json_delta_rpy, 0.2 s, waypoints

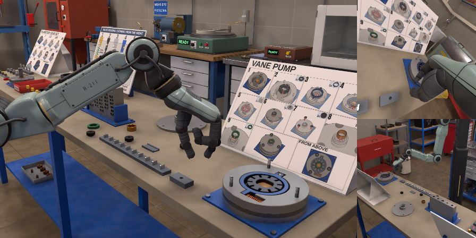R 557 179 103, 1 -1 -100, 99 13 1, 8, tips 19 37 149, 21 76 150, 8 52 89, -13 48 79. Base. Camera 622 -575 430, -14 94 -31, 99 15 0

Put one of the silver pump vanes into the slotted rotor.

{"arm": {"position": {"x": -22.8, "y": 15.8, "z": -4.1}, "rotation": {"roll": 0.0, "pitch": 0.5, "yaw": 8.5}, "grip": 0.06, "thumb": {"thumb_x": 0.0, "thumb_y": -1.0, "thumb_z": 0.0}, "index": {"index_x": 0.0, "index_y": 0.0, "index_z": 1.0}, "middle": {"middle_x": 0.0, "middle_y": 1.0, "middle_z": 0.0}, "ring": {"ring_x": 0.0, "ring_y": 0.0, "ring_z": 1.0}}}
